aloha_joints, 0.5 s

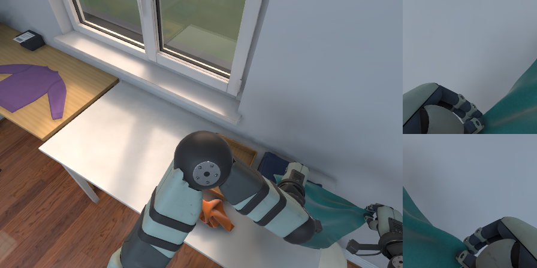R joints 109 58 95 127 72 35 -33, 532 -201 424, 42 2 -91, 90 10 42, 0, tips 18 40 101, 19 52 107, 8 49 106, -11 42 103. L joints 142 1 59 115 67 21 22, 522 12 427, 42 3 -91, -91 0 -42, 0, tips 17 -38 102, 19 -51 106, 7 -44 104, -10 -41 103. Torso joints 842. Base. Camera 100 113 1028, 53 28 -80, 54 -84 7
[2.481, 0.014, 1.035, 2.013, 1.172, 0.375, 0.384, 0.00, 0.017, -0.038, 0.102, 0.019, -0.051, 0.106, 0.007, -0.044, 0.104, -0.010, -0.041, 0.103, 1.902, 1.006, 1.652, 2.220, 1.249, 0.607, -0.568, 0.00, 0.018, 0.040, 0.101, 0.019, 0.052, 0.107, 0.008, 0.049, 0.106, -0.011, 0.042, 0.103, 0.842, 0.000, 0.000, 0.000]

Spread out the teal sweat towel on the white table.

[2.532, 0.083, 1.039, 1.963, 1.141, 0.331, 0.255, 0.00, 0.019, -0.071, 0.079, 0.015, -0.022, 0.091, 0.004, -0.034, 0.098, -0.010, -0.041, 0.103, 2.048, 0.924, 1.577, 2.131, 1.256, 0.541, -0.539, 0.00, 0.019, 0.070, 0.079, 0.016, 0.022, 0.091, 0.005, 0.034, 0.098, -0.011, 0.042, 0.103, 0.842, 0.000, 0.000, 0.000]
